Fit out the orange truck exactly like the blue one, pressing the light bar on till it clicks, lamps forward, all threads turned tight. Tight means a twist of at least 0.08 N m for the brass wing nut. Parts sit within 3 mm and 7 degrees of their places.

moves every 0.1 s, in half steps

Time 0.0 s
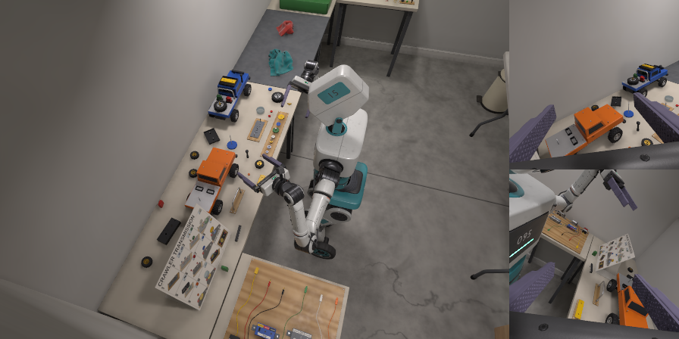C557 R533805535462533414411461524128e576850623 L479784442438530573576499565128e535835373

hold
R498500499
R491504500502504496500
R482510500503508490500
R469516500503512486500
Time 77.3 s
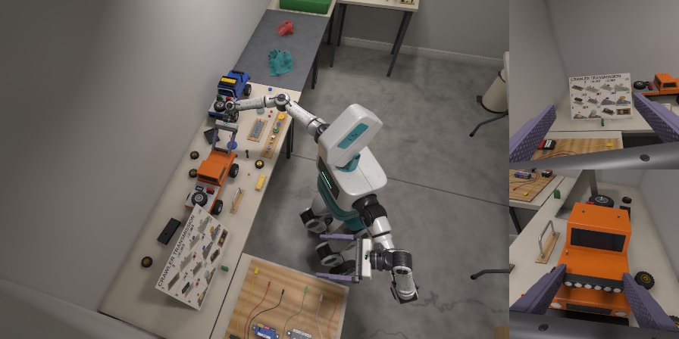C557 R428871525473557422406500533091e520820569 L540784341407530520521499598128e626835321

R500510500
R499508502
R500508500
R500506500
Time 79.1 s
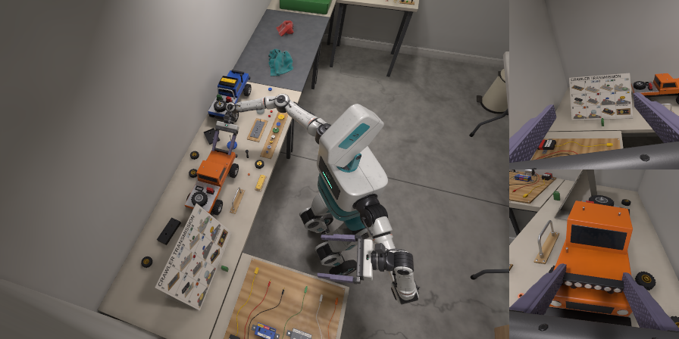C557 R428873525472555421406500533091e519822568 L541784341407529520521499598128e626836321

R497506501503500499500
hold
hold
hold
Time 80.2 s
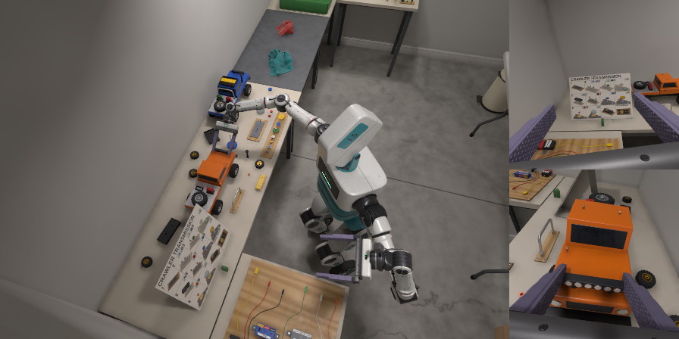C557 R428873525473556422406500533091e520821569 L540784341407530520521499598128e626835321

hold
hold
hold
hold
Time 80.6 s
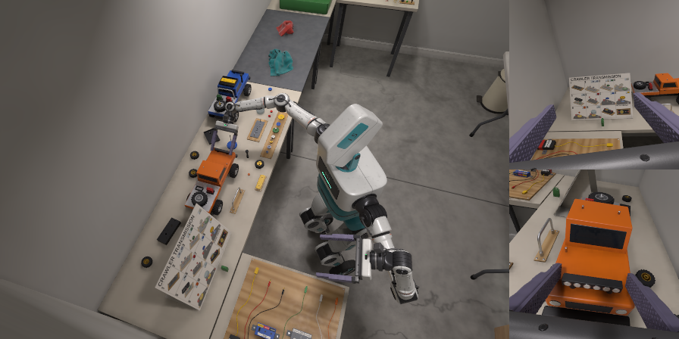C557 R428873525473557423406500533106e520821569 L540784341407530520521499598128e626835321

hold
hold
R500482500
R503464504
R506462519500508500500
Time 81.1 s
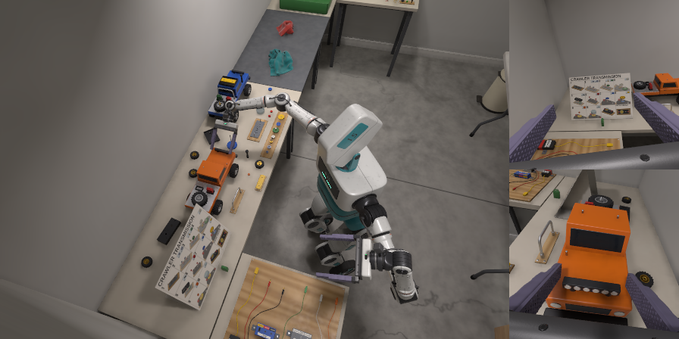C557 R428869526473557423406500533106e520820569 L540784341407530520521499598128e626835321

R512472535500516500500
R523490544500522500500
R535510546500528500500
R554530540500534500500
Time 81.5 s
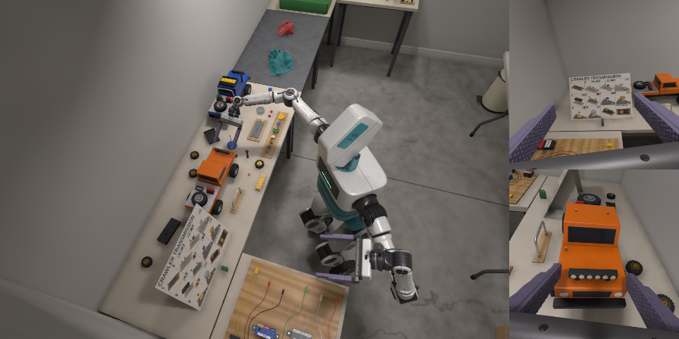C557 R433867534460558429413500549106e535821578 L540784341407530520521499598128e626835321

R571542532500540500460
R581552526500544500460
R590558521498546499460e637522520
R591560518498544499500e630504508
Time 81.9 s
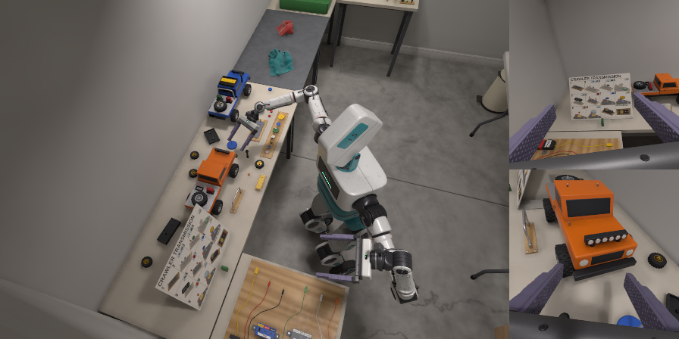C557 R448876540441558443430500572100e565826587 L540784341407530520521499598128e626835321

R589558514501542498460e607476499
R571544510501532498470e571460497
R548528506498522499500e536454495
R527518504498512499500
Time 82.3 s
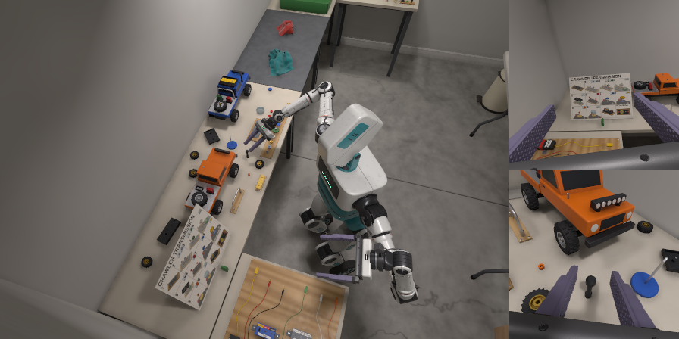C557 R466888544427558464455500590043e582819586 L540784341407530520521499598128e626835321

hold
hold
hold
hold
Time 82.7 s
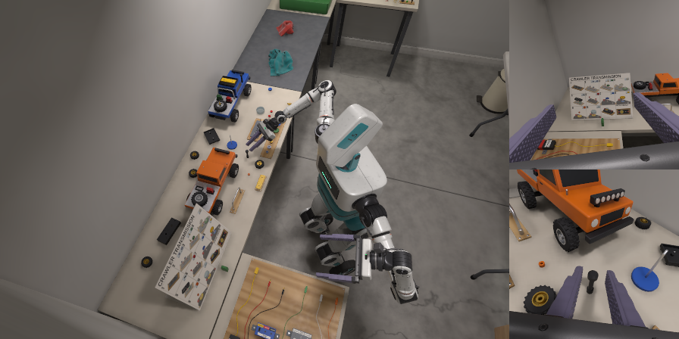C557 R467888544427558465457500590038e582818586 L540784341407530520521499598128e626835321

hold
R495516497
R489530495
R487540494
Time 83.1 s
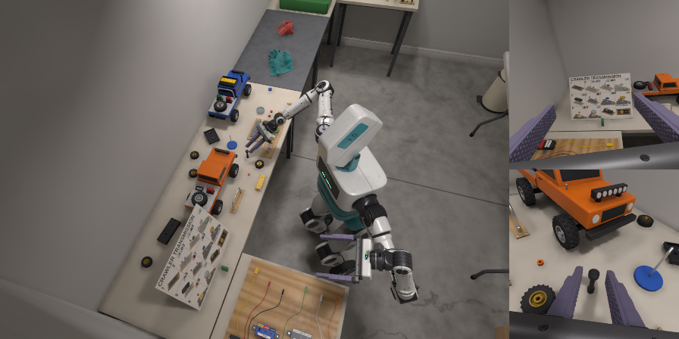C557 R466893543427558464457500590038e579818586 L540784341407530520521499598128e626835321

R487544494
R486538493
R489532495
R491528496
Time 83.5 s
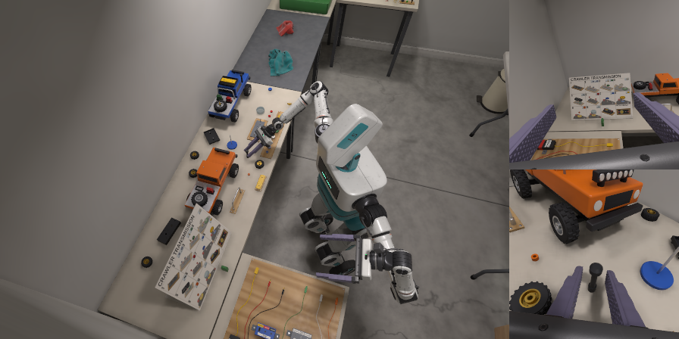C557 R463900542427558464457500590038e572820587 L540784341407530520521499598128e626835321

R493524497
R494514499
hold
R502500501
